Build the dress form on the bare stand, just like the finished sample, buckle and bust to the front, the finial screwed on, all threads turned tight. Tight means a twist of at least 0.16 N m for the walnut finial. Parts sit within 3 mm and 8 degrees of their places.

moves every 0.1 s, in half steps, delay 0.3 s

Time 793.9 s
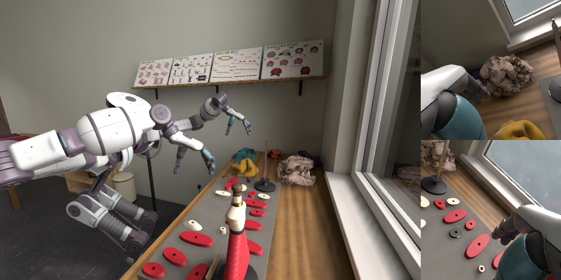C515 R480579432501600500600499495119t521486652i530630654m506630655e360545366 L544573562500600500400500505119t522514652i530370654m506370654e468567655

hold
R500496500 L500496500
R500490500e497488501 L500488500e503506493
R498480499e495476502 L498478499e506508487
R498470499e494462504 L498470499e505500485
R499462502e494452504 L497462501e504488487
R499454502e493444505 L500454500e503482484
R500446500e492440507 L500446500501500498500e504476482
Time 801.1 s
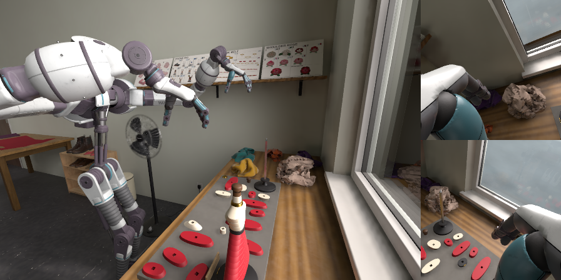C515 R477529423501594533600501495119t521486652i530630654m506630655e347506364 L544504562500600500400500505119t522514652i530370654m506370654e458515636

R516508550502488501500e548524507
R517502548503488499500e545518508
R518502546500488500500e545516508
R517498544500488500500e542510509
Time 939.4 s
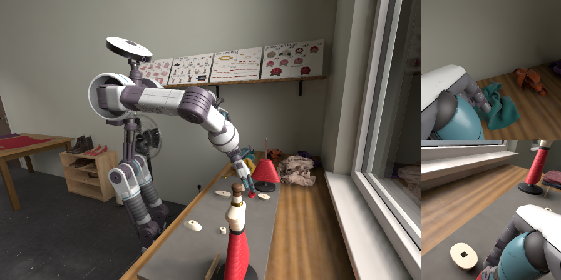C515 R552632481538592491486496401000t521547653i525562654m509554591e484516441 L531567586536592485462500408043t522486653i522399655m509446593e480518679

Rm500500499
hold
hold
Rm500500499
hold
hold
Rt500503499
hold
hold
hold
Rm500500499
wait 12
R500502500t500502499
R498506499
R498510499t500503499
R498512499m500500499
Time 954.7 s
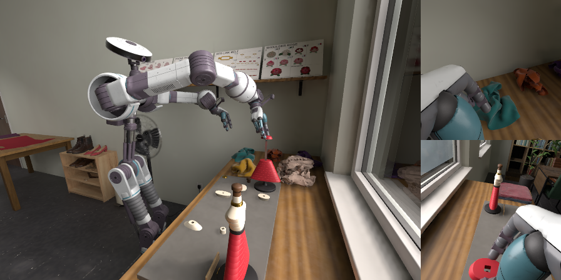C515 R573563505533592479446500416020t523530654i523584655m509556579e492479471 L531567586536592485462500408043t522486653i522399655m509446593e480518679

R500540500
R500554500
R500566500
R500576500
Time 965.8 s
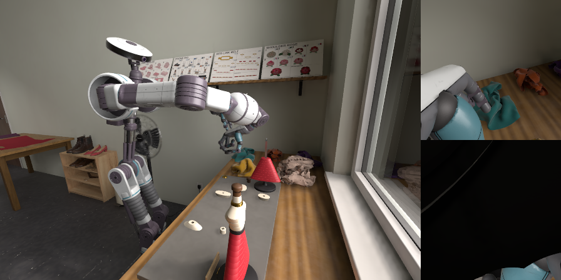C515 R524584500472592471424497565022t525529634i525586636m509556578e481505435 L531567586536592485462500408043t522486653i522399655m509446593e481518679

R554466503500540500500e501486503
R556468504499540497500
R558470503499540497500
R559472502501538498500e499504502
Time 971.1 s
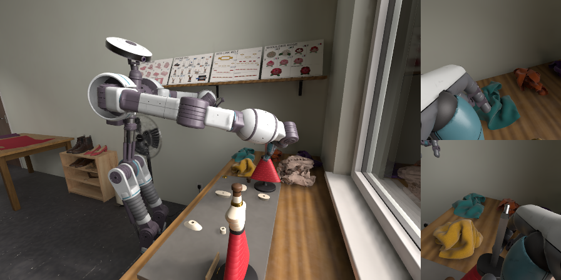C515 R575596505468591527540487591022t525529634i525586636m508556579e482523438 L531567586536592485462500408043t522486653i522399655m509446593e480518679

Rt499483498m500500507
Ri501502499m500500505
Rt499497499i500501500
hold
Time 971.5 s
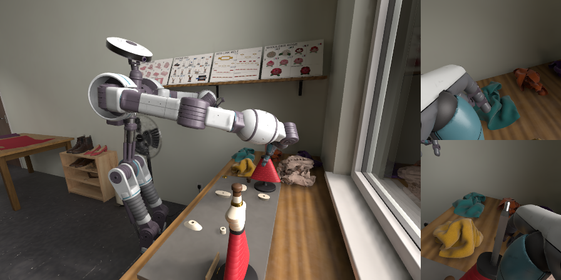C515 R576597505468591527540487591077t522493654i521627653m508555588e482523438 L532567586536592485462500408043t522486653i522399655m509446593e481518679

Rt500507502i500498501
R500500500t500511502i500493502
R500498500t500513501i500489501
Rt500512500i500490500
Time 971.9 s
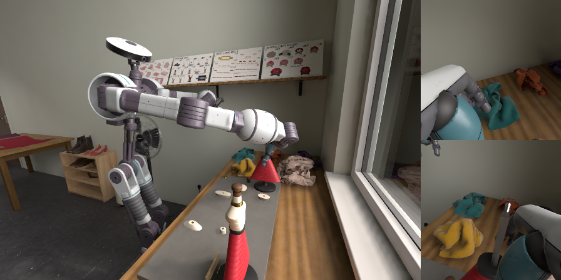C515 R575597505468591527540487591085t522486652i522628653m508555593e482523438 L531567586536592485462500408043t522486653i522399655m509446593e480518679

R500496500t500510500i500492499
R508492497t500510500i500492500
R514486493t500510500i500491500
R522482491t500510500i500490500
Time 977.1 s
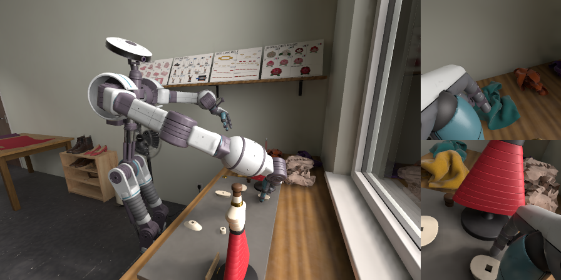C515 R567637473477596517560500580031t522522654i522593655m509554593e469536423 L531567586536592485462500408043t522486653i522399655m509446593e480518679

Ri500496500
Rt499500500i500501500
Rt499504499i500497499m500500499
Rt500509499i501494499m500500496
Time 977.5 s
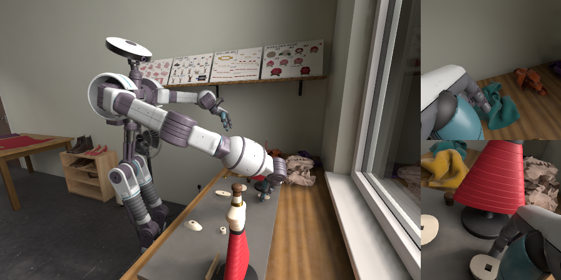C515 R567637473476596517560501580024t522525653i523586655m509554593e469536423 L531567586536592485462500408043t522486653i522399655m509446593e480518679

Rt500512498i501491498
Rm500500496
Rt500512498i501492498m500500496
Rm500500496
R501506503i501492499m500500496
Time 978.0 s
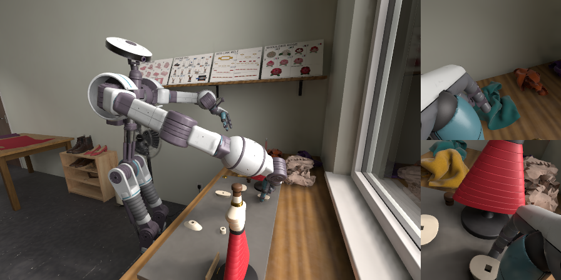C515 R567637473476596517560501580023t522526653i523583654m509554590e469536423 L531567586536592485462500408043t522486653i522399655m509446593e480518679

Rm500500496
R501504503
Rm500500496
hold
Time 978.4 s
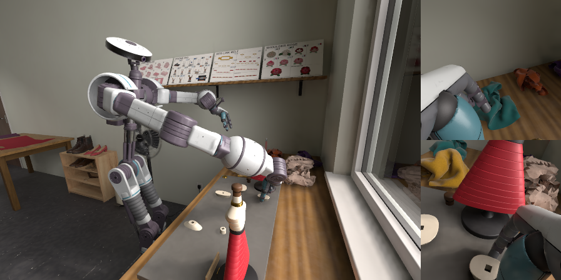C515 R567637473476596517560501580022t522526653i523583654m509554585e469536423 L531567586536592485462500408043t522486653i522399655m509446593e480518679

hold
Rm500501498
hold
hold
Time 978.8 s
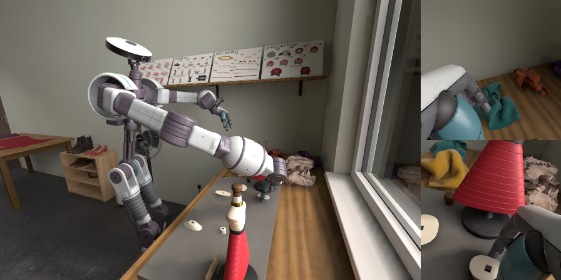C515 R567637473476596517560501580022t522526653i523582654m509555580e469536423 L531567586536592485462500408043t522486653i522399655m509446593e480518679

R499492502
R501480503
R504460502t500510498i501493498
R507444503500498500500t500506499i500496499
R513424506500494500500t501505499i501497499m500500502
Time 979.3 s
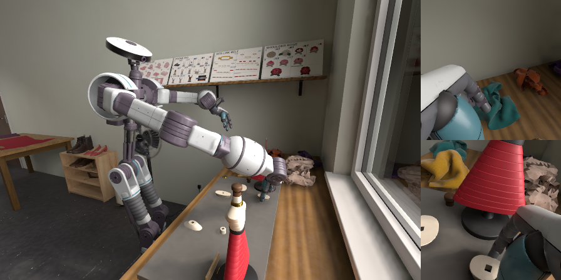C515 R567636473476596517560501580022t522527653i523583655m509556578e469536423 L531567586536592485462500408043t522486653i522399655m509446593e480518679

R518408513502492501500m500500503
R522398515502492501500i501495499
R523396517500492500500i500495499m500500502
R524394518499490502500t500504500
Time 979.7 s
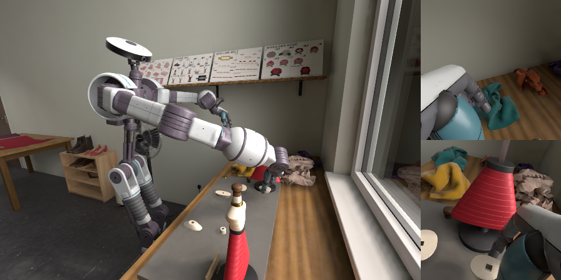C515 R569623474476596517558500581022t522527653i523585655m509555579e469529420 L531567586536592485462500408043t522486653i522399655m509446593e480518679

R524392520499490502500
R523392522499490502500t501505499
R522394524500490500500t501505499
R520394527502488501500e520446527
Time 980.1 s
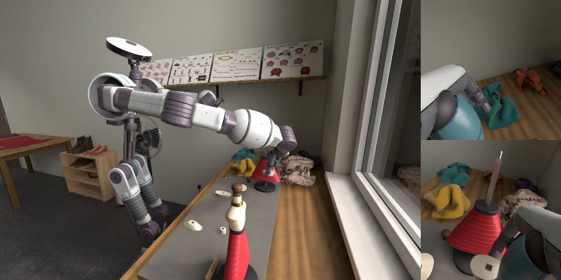C515 R573602478475596515553500585023t522527653i523585655m509555582e472519421 L531567586536592485462500408043t522486653i522399655m509446593e480518679

R516396532502490501500e521446530
R513398542499490502500e518448531
R510402549499492502500
R504424557499492502500
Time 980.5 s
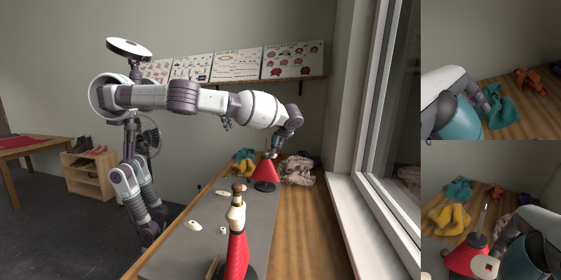C515 R577580483474596514546500589022t522527653i523585655m509555582e475508425 L531567586536592485462500408043t522486653i522399655m509446593e480518679

R499442562500494500500
R496464560
R494484555
R491500542
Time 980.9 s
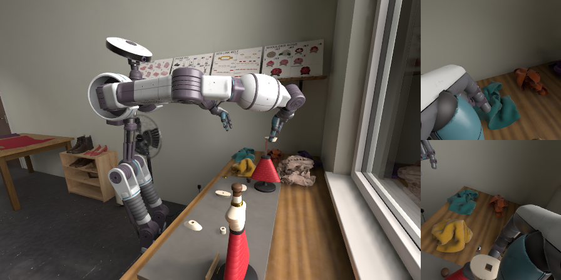C515 R579562493473596512541501591022t522527653i523585655m509555582e479499431 L531567586536592485462500408043t522486653i522399655m509446593e481518679

R493504530
R495504515
hold
hold
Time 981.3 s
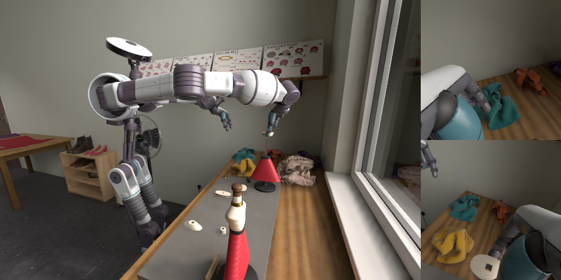C515 R577559503473596511541501591022t522527653i523585655m509555582e481495434 L531567586536592485462500408043t522486653i522399655m509446593e481518679

R499506497
R499514497500498500500
R499518497
R500518500
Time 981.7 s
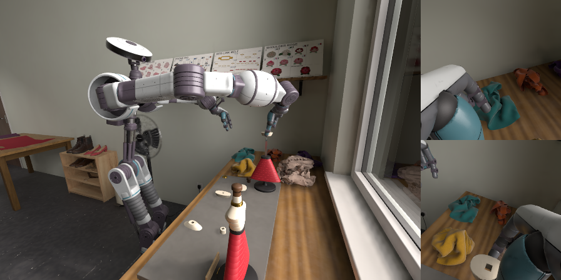C515 R577559504473596512541500591022t522527653i523585655m509555582e481495434 L531567586536592485462500408043t522486653i522399655m509446593e481518679

R500518500
R500522500
R500524500
R500526500
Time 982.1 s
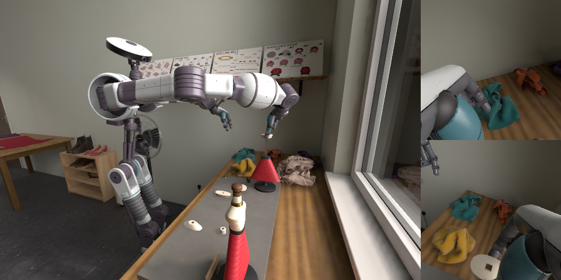C515 R577562504473596511540500592022t522527653i523585655m509555582e481497434 L531567586536592485462500408043t522486653i522399655m509446593e480518679

R500530500
R500534500
R500544500
R500552500
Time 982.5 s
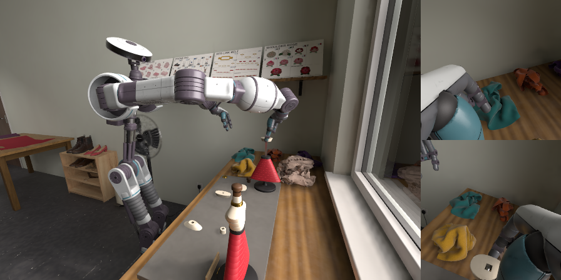C515 R577567504473596511540500592022t522527653i523585655m509555582e481499434 L531567586536592485462500408043t522486653i522399655m509446593e480518679

R500560500
R500562500
R500556500
R498546499
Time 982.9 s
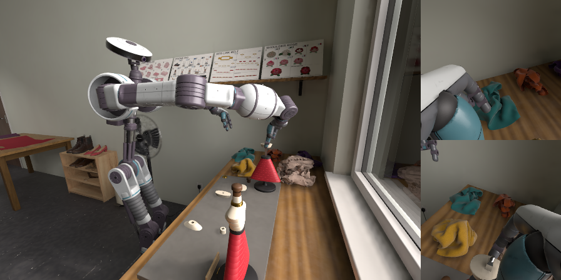C515 R577577504473596511540500592022t522527653i523585655m509555582e482504435 L531567586536592485462500408043t522486653i522399655m509446593e480518679

R498534499
R500524500
R500514500
hold
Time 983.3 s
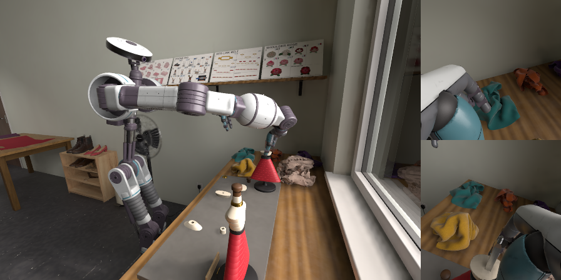C515 R577586504473596511540500592022t522527653i523585655m509555582e482510436 L531567586536592485462500408043t522486653i522399655m509446593e481518679

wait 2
Lt500503501i501495501m500500505
Lt500511501i503487501m499496525
Lt500521500i506480500m497470550
Lt500523498i507481499m497442551
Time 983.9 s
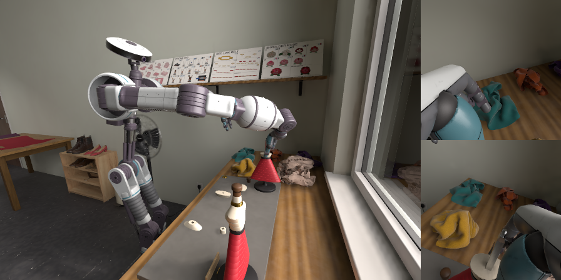C515 R577590504473596511540500592022t523527653i523584654m509555582e482512437 L531567586536592485462500408043t522486653i522399655m509446593e480518679

Lt500516498m499432532
Li503493498m500461512
Lm500478501
Lt500501500i500497499m500492499
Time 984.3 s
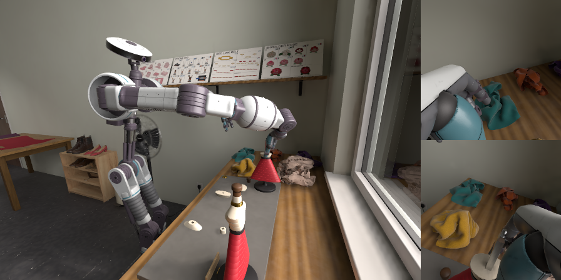C515 R577590504473596511540500592022t523527653i523584654m509555582e482512437 L531567586536592485462500408089t522506654i527378655m506417644e480518679

hold
Rt499503500i500496500 L501500498t500494501i500506501m500501499
R500500500t500501500i500499500 L503504493500504500500t500490501i500511501m500506500
Rt500499500i500501500 L507510486500510500500t500487501i500512501m500509500
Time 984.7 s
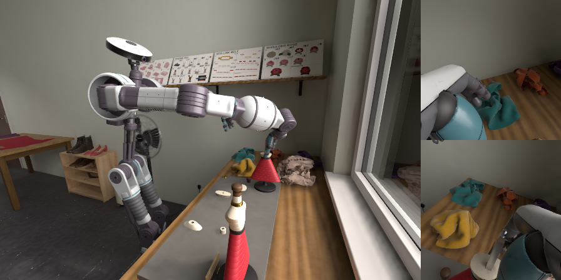C515 R577590504473596511540500592022t523527653i523584654m509555582e482512437 L531567586536592485462500408119t522514652i530370653m506371655e480518679

R500498500 L510516474501518503500t500489501i500510500m500510500
R500496500t500499500i500501500 L515520465501524503500i500505500m500510500
R505488498t500499500i500501500 L516526457503530504500i500504500m500505500
R512480494t500497500i499503500 L516530452503536504500t500499498m500505500
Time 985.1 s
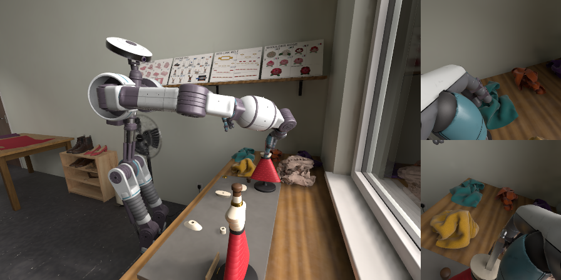C515 R577590504473596511540500592023t522527653i522585655m509555582e482512437 L532568585536592484459500409106t521505653i530381655m506376654e481518679

R518470486t500495500i499506500m500499503 L514530451502538505500t500500499i500502500e504498495
R520466476i500506500m500499506 L514528456503540504500t500501500m500501500e500496500
R516464457t500498500i500504500m500500507 L514526456501540503500t500496500i500504500m500502500e499498502
R507468435t499500500i500502500m500500507 L512528457501540503500t500498500i500501500m500501500e499504502
